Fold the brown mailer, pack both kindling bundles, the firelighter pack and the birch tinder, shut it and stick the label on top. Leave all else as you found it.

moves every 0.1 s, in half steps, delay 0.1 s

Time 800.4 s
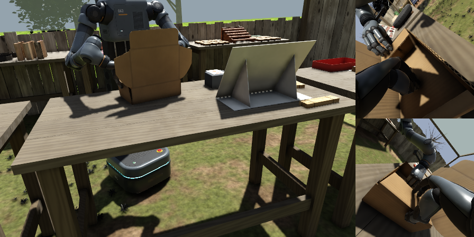C523 R433573551533594498584472547058t517510624i527584625m506584625r484584621e348554607 L469593575506599487587501550000t515458623i524450624m506450624r487446621e503545677

Lt501498499i500499500m500501500r500499500
R503502497 Lt502496498i500501500r500501500
R506504500499500501500 Lt502491496i500504499m500503498
R511506506494502503500 Lt503488496i500505499m500504498
R510508510491500503500t500503500i500498500m500499500r500495500 Lr500502499
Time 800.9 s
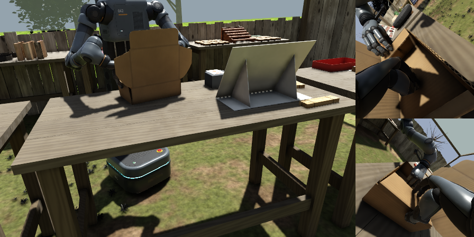C523 R433574551533594496584473547058t517510624i527584625m506584625r484584621e348554608 L469593575506599487587501550000t515459623i524450623m506450624r487447621e503545677

R504512510489494505500t501512499i499493500m500496499r501494500 Lt503488496
R498520504484494507500t502522497i499488499m500494499 Li500504498
R496532501481498504500t502527495i499485498m500493499
R496540501482500501500
R497542500483502499500t503523495i499487498m500491499r500495500
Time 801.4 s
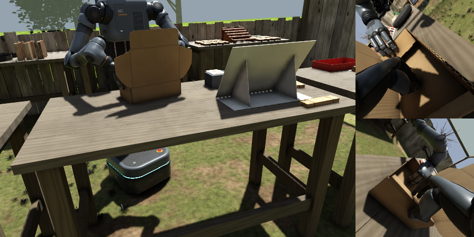C523 R432578552529594483584483552036t515522622i526573624m506577624r485578621e346554611 L469593575507599487587501550000t515459623i524451623m506450624r487448620e503545677

R499544501483502499500t504520495i499488498m500491499r501492500
R500542500484502498500t504517496m500492499r501491500
R500536500490502498500t504516496i500493499m500494499r501492500 L507520504
R499532499496500501500t503512498i500494499m500497500
R499526496498500504500t503510498
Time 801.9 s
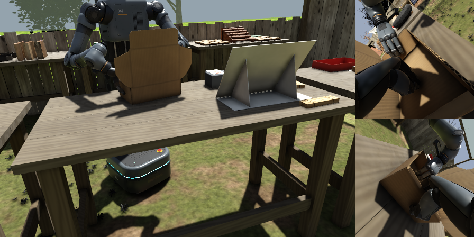C523 R430586551530590469585490552018t516532621i525566623m506566622r486567621e342555618 L469593575507599487587501550000t515458623i524451623m506450624r487448620e503545677

R499522493498502507500t502506499i500496500m500500501
Rt503513496i499491498m500498500
R500510494500502503500t503514495i499490497
Rt502517495i499486496m500494499r500498500
Rr500496500
